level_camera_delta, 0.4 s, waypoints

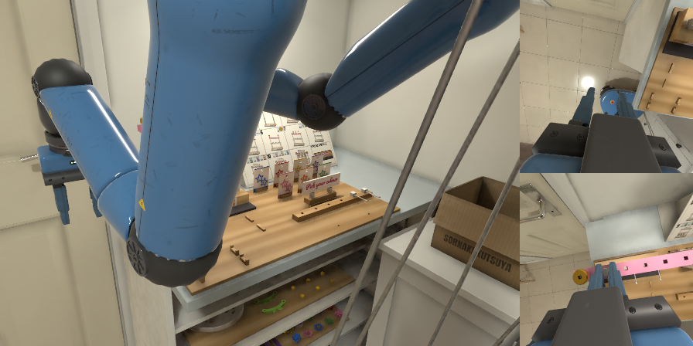R -219 193 839, -28 87 41, 83 0 56, 13. L -308 303 557, -8 99 9, 82 2 57, 42. Base. Camera 483, 1 37 93, 100 -2 0

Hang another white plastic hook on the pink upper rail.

R500502500500500500515 L499500500 B500500500
